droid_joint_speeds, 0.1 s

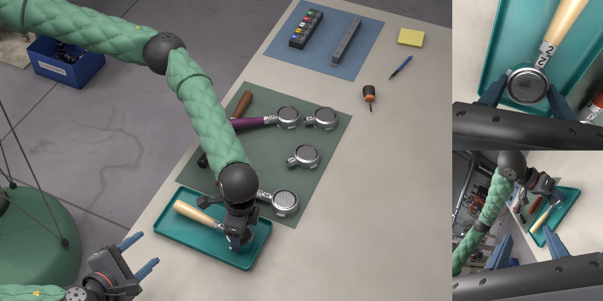R joints 103 40 -116 83 0 48 130, 907 -94 197, 0 94 -33, 71 -23 -67, 54. L joints 77 22 -73 64 73 -94 55, 998 132 27, 0 0 -100, -28 96 0, 69. Torso joints 630. Camera 1434 -529 1291, -37 53 -77, 84 54 -3

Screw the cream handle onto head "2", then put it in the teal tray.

[0.00, 0.00, 0.00, -0.01, 0.00, 0.00, 0.00, 0.51, 0.00, -0.01, -0.01, -0.02, -0.03, 0.02, -0.01, 0.18, -0.001]
